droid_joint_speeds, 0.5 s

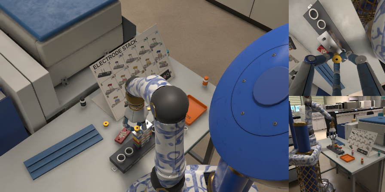R joints 23 0 -50 135 0 45 -138, 143 -280 1019, -1 0 -100, 42 91 0, 21, tips 0 -19 146, 15 9 147, -16 9 146. Torso joints 575. Base. Camera 173 466 2111, -5 -64 -77, -100 8 0

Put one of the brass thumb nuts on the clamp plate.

[0.02, 0.06, -0.01, 0.03, 0.07, -0.07, -0.07, 0.96, 0.000, 0.000, 0.000, 0.000, 0.000, 0.000, 0.000, 0.000, 0.000, 0.000, 0.000, 0.000, 0.000]
